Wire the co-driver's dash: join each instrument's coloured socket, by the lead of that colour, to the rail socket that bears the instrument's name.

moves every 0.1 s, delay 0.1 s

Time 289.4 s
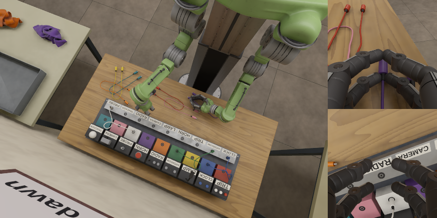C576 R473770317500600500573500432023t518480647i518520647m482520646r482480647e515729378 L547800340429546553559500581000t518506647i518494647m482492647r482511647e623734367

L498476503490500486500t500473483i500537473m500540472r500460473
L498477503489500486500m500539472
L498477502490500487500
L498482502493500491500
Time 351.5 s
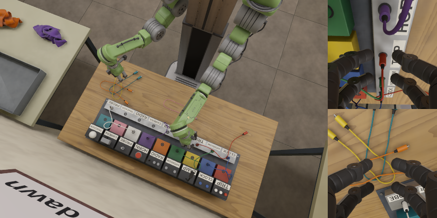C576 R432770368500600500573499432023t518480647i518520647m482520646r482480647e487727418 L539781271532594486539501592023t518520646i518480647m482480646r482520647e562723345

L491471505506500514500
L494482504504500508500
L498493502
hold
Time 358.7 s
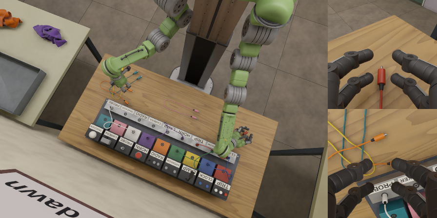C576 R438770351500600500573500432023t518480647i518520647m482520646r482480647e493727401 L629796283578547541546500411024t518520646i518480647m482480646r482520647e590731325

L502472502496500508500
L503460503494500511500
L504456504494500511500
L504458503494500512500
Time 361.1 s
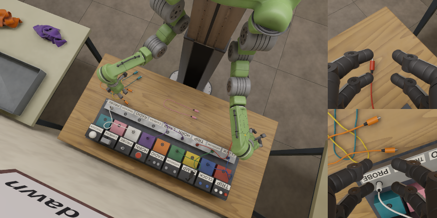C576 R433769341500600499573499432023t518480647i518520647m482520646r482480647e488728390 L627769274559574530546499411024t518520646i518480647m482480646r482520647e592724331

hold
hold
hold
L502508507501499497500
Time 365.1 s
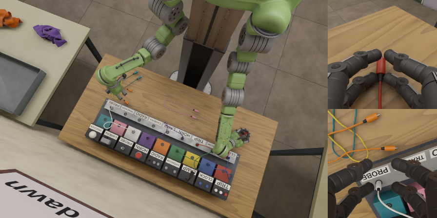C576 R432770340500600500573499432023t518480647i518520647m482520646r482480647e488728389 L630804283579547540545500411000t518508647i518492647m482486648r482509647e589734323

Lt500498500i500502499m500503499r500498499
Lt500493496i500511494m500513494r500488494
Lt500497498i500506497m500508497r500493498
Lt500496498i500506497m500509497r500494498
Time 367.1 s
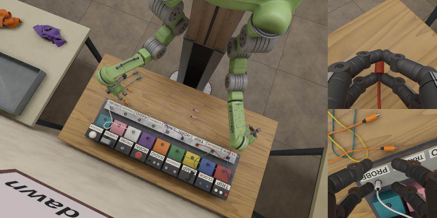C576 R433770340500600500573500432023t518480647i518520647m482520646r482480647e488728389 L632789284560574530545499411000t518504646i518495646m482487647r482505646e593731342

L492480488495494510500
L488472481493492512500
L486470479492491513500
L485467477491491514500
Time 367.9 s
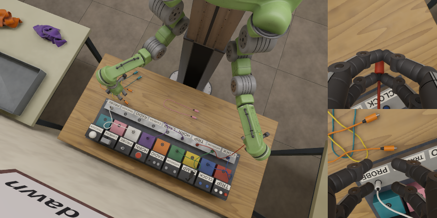C576 R433770340500600500573500432023t518480647i518520647m482520646r482480647e488728389 L620768268527594522563499423000t518504646i518495646m482487647r482505646e596717332

L478480470489491513500
L476486468489491512500
L474491467488491511500
L474497466487491511500
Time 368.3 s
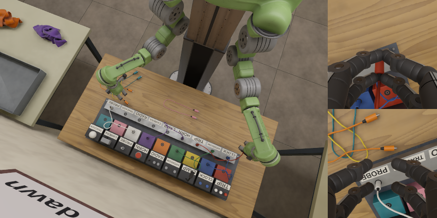C576 R433770340500600500573500432023t518480647i518520647m482520646r482480647e488728389 L610761255508599509573500432000t518504646i518495646m482487647r482505646e597710326

L473501465487491511500
L473505466486491510500
L474510467486491510500
L476518470485491509500
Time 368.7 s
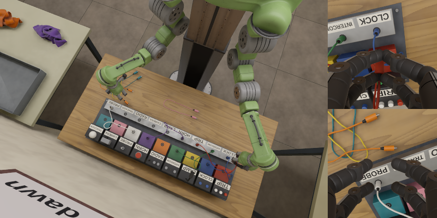C576 R433770340500600500573500432023t518480647i518520647m482520646r482480647e488728389 L598762240494599491582500442000t518504646i518495646m482487647r482505646e597711322

L479526474485491509500
L485533484485491509500
L492536493485491508500
L497534500486491506500
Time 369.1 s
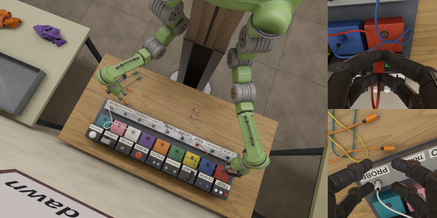C576 R433770340500600500573500432023t518480647i518520647m482520646r482480647e488728389 L590773229484594471588501453000t518504646i518495646m482487647r482505646e596719323

L499528502488493505500
L499521502492496503500
L499516501
hold
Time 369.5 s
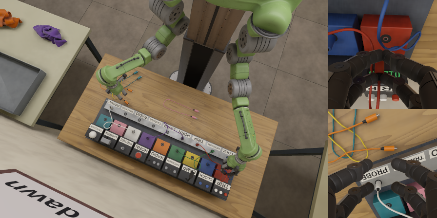C576 R433770340500600500573500432023t518480647i518520647m482520646r482480647e488728389 L589783229481588457592501461000t518504646i518495646m482487647r482505646e595728332

L500503501
hold
hold
hold
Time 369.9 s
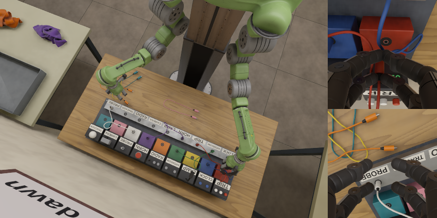C576 R433770340500600500573500432023t518480647i518520647m482520646r482480647e488728389 L589785229481588457592500460000t518504646i518495646m482487647r482505646e595728333

hold
hold
L498499505
L496500510
L496507509
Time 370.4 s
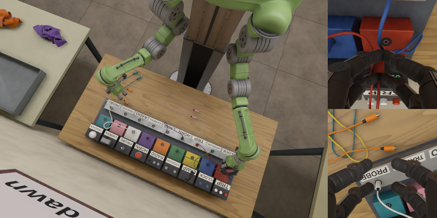C576 R433770340500600500573500432023t518480647i518520647m482520646r482480647e488728389 L589784229481588457592500460000t518504646i518495646m482487647r482505646e595729334

L498513504
L501512501
L505506500
L514503499
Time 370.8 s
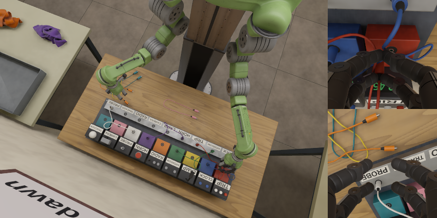C576 R433770340500600500573500432023t518480647i518520647m482520646r482480647e488728389 L588788231481588457592500460000t518504646i518495646m482487647r482505646e595730335

L522500498
L517499499
hold
L498500501
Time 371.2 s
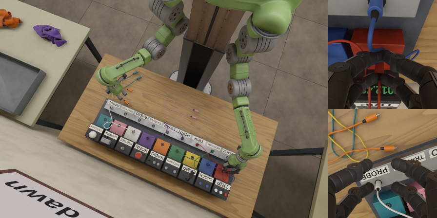C576 R433770340500600500573500432023t518480647i518520647m482520646r482480647e488728389 L594789230481588457592501460000t518504646i518495646m482487647r482505646e597730334

L495499502
L496500502
L498501501
L500504501
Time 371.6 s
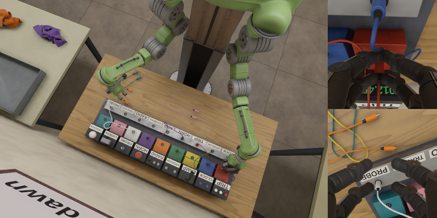C576 R433770340500600500573500432023t518480647i518520647m482520646r482480647e488728389 L593789231481588457592500460000t518504646i518495646m482487647r482505646e596730335

L500506501
L501506501
hold
hold
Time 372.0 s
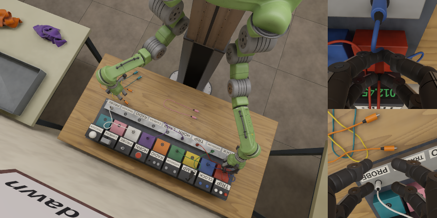C576 R433770340500600500573500432023t518480647i518520647m482520646r482480647e488728389 L593791231481588456592500461000t518504646i518495646m482487647r482505646e596731334

hold
L500505502
L500507502
L500510503
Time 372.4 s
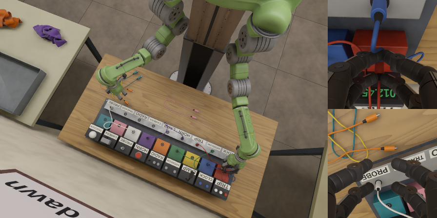C576 R433770340500600500573500432023t518480647i518520647m482520646r482480647e488728389 L593791231481588456592500460000t518504646i518495646m482487647r482505646e596731334

L500513503
L500515502
L500514502
hold
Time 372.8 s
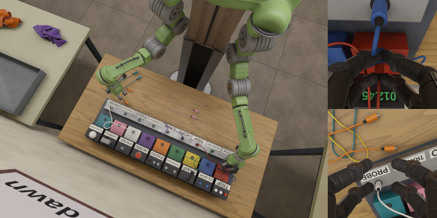C576 R433770340500600500573499432023t518480647i518520647m482520646r482480647e488728389 L593792231481587455592500460000t518504646i518495646m482487647r482505646e596731335

hold
L500509502
L500504502
L500501502
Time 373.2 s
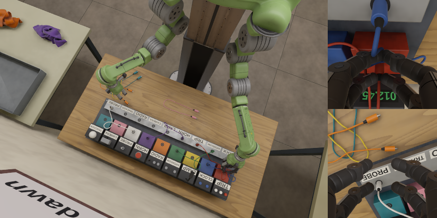C576 R433770340500600500573499432023t518480647i518520647m482520646r482480647e488728389 L593792231481587455592500461000t518504646i518495646m482487647r482505646e596731335

L500499502
hold
hold
R513501498503504497500 Li500536474m500540474r500464474
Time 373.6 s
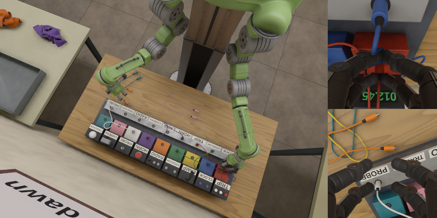C576 R433770340500600500573500432023t518480647i518520647m482520646r482480647e488728389 L593792231481588457592500461000t518504646i518495646m482487647r482505646e596731335

R527503494505509494500 L501498503t500482489i500528482m500533482r500472482
R540505491507512493500 L504490509t500498497i500507495m500513494r500493494
R546506490507513492500 L507480516t500514500i500487500m500494499r500513499
R549507489507513490500 L509471520t500514501i500484501m500491500r500516500
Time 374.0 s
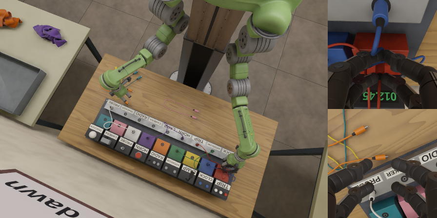C576 R442771337507600506566500424023t518480647i518520647m482520646r482480647e490724389 L593791232481588457592500461000t518506646i518495646m482489647r482505646e596731336

R550507489507513489500 L508471523501499500500i500482501m500487502
R551508489506513489500e504491496 L503473524504495499500t500505501i500488500r500508501e500495508
R551508488506513489500e505496497 L498475524507490497500i500492500r500502501e498498504
R551508488505514488500e504501497 L489481525510487496500i500499500
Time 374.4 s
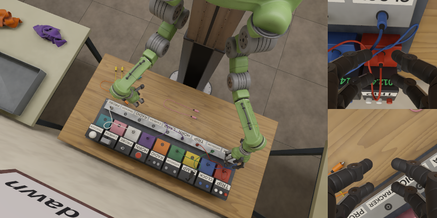C576 R463774333522597513551500414023t518480647i518520647m482520646r482480647e493719388 L596780241483589458593501463026t518519646i518478646m482481646r482520646e596729343

R550508487504514488500e504501498 L482486527512485497500i500504500e496495504
R550508488504514488500 L477490528512485498500
R551509489503514487500e505508501 L476493528513485498500i500504500
R550508489502513487500 L474495528513485498500
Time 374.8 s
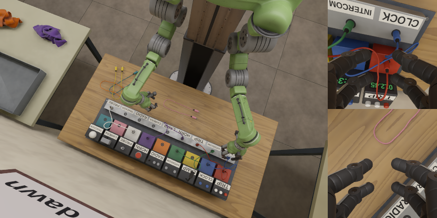C576 R484778327539591514533501406023t518480647i518520647m482520646r482480647e495718387 L590774252494595469598500482026t518520647i518478646m482480646r482520647e593728347

R550508489502513487500 L474496527513485499500
R550508489502514487500 L474496526513484500500
R550509489501514487500 L474496525513484501500
R550509489500514487500e507514511 L473496525513485502500e494489493
